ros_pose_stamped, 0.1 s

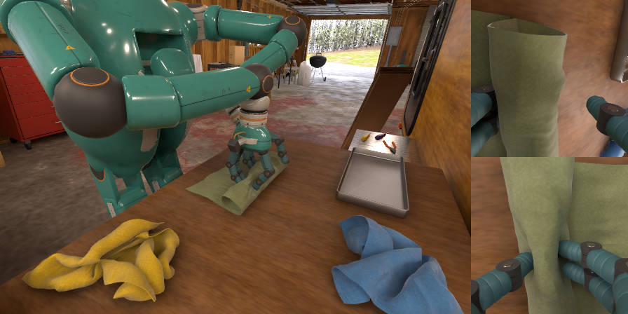R 408 -37 833, -1 0 -100, -100 -1 1, 22, tips 0 -21 144, 12 15 144, -12 20 145. L 416 76 836, 64 0 -77, 77 1 64, 62, tips 0 43 145, 12 -35 146, -12 -36 145. Base. Camera 655 -511 1138, -47 78 -41, 85 53 3
right_pose: {position: {x: 0.4078, y: -0.0367, z: 0.8329}, orientation: {x: 0.710, y: -0.704, z: -0.003, w: 0.004}}
right_gripper: {position: 0.0218}
right_thumb: {thumb_x: 0.0000, thumb_y: -0.0215, thumb_z: 0.1444}
right_index: {index_x: 0.0115, index_y: 0.0152, index_z: 0.1442}
right_middle: {middle_x: -0.0115, middle_y: 0.0195, middle_z: 0.1455}
left_pose: {position: {x: 0.4160, y: 0.0757, z: 0.8359}, orientation: {x: 0.660, y: 0.669, z: 0.239, w: 0.243}}
left_gripper: {position: 0.0616}
left_thumb: {thumb_x: 0.0000, thumb_y: 0.0431, thumb_z: 0.1455}
left_index: {index_x: 0.0115, index_y: -0.0350, index_z: 0.1458}
left_middle: {middle_x: -0.0115, middle_y: -0.0362, middle_z: 0.1453}
base: {forward: 0.0000, left: 0.0000, turn_left: 0.000}

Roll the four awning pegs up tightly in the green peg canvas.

right_pose: {position: {x: 0.4080, y: -0.0371, z: 0.8297}, orientation: {x: 0.709, y: -0.705, z: -0.003, w: 0.005}}
right_gripper: {position: 0.0000}
right_thumb: {thumb_x: 0.0000, thumb_y: -0.0087, thumb_z: 0.1403}
right_index: {index_x: 0.0115, index_y: 0.0097, index_z: 0.1433}
right_middle: {middle_x: -0.0115, middle_y: 0.0090, middle_z: 0.1426}
left_pose: {position: {x: 0.4117, y: 0.0767, z: 0.8327}, orientation: {x: 0.667, y: 0.671, z: 0.227, w: 0.233}}
left_gripper: {position: 0.0792}
left_thumb: {thumb_x: 0.0000, thumb_y: 0.0437, thumb_z: 0.1454}
left_index: {index_x: 0.0115, index_y: -0.0510, index_z: 0.1458}
left_middle: {middle_x: -0.0115, middle_y: -0.0562, middle_z: 0.1443}
